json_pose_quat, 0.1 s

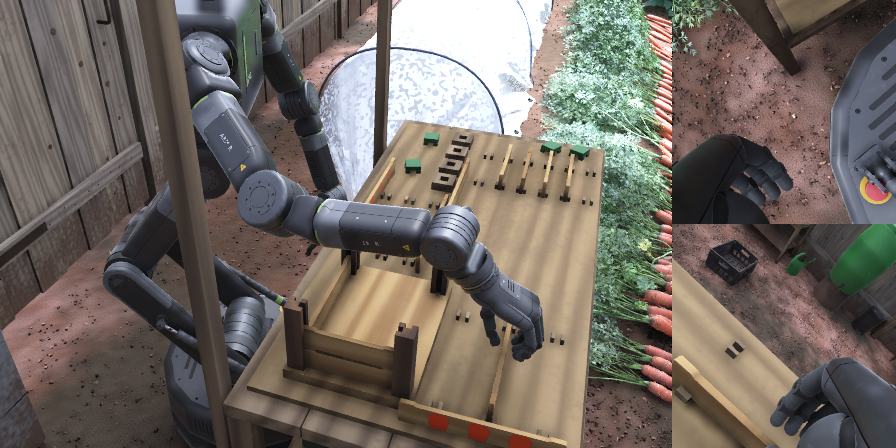R 570 -601 933, 0 0 -100, 99 -12 0, 16, tips 15 31 124, 21 62 126, 4 63 125, -13 63 121, -28 65 109. L 171 250 411, -65 5 -76, -76 8 65, 42, tips 15 -18 125, 21 -75 125, 4 -75 125, -12 -76 122, -27 -78 109. Base. Camera 368 -1355 1672, -7 82 -57, 100 8 -1
{"right": {"position": [0.570, -0.601, 0.933], "rotation": [0.002, -0.749, -0.663, -0.001], "gripper": 0.016, "thumb": [0.015, 0.031, 0.124], "index": [0.021, 0.062, 0.126], "middle": [0.004, 0.063, 0.125], "ring": [-0.013, 0.063, 0.121], "little": [-0.028, 0.065, 0.109]}, "left": {"position": [0.171, 0.250, 0.411], "rotation": [0.236, 0.631, -0.695, -0.253], "gripper": 0.042, "thumb": [0.015, -0.018, 0.125], "index": [0.021, -0.075, 0.125], "middle": [0.004, -0.075, 0.125], "ring": [-0.012, -0.076, 0.122], "little": [-0.027, -0.078, 0.109]}, "base": [0.000, 0.000, 0.000]}

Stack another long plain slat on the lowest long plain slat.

{"right": {"position": [0.571, -0.601, 0.914], "rotation": [0.001, -0.749, -0.663, -0.001], "gripper": 0.014, "thumb": [0.015, 0.033, 0.124], "index": [0.021, 0.061, 0.125], "middle": [0.004, 0.061, 0.125], "ring": [-0.013, 0.062, 0.121], "little": [-0.027, 0.064, 0.109]}, "left": {"thumb": [0.015, -0.018, 0.124], "little": [-0.027, -0.077, 0.109]}}
